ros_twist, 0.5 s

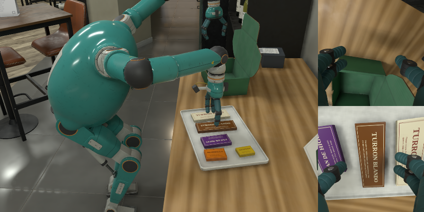R 464 -387 843, -1 -1 -100, -6 100 -1, 77, tips 0 -48 145, 12 45 147, -12 45 147. L 574 225 956, 7 -5 -100, 98 21 6, 78, tips 0 48 146, 12 -47 147, -12 -47 147. Base. Camera 250 -1407 1487, 1 86 -50, 100 -3 -3

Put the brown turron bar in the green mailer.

right_twist: {linear: {x: 0.025, y: 0.003, z: -0.079}, angular: {x: 0.00, y: 0.00, z: 0.00}}
right_gripper: {position: 0.063}
right_thumb: {thumb_x: 0.000, thumb_y: 0.010, thumb_z: 0.000}
right_index: {index_x: 0.000, index_y: -0.011, index_z: 0.000}
right_middle: {middle_x: 0.000, middle_y: -0.011, middle_z: 0.000}
left_twist: {linear: {x: 0.000, y: 0.000, z: 0.000}, angular: {x: 0.00, y: 0.00, z: 0.00}}
left_gripper: {position: 0.079}
left_thumb: {thumb_x: 0.000, thumb_y: 0.000, thumb_z: 0.000}
left_index: {index_x: 0.000, index_y: 0.000, index_z: 0.000}
left_middle: {middle_x: 0.000, middle_y: 0.000, middle_z: 0.000}
cmd_vel: {linear: {x: 0.000, y: 0.000}, angular: {z: 0.000}}
